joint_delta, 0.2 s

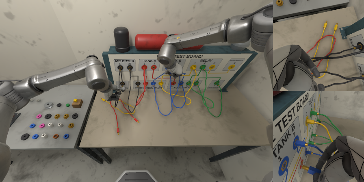R joints 101 47 -111 85 -102 77 -12, 707 -241 251, 46 10 -88, -13 -98 -18, 1, tips 18 38 122, 20 62 124, 7 49 68, -11 47 60. L joints 57 52 -53 118 -117 82 0, 555 80 240, 43 -71 -56, 1 -62 79, 7, tips 17 -34 123, 18 -68 124, 7 -47 80, -10 -43 72. Torso joints 826. Base. Head -1 47. Camera 137 -1 704, 68 -1 -74, -1 -100 0

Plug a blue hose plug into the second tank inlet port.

R492509509472488454416499t501520491i503481488m500500500r500500500 L500500500500500500500501t500501499i500500500m500500500r500500500 B500500500
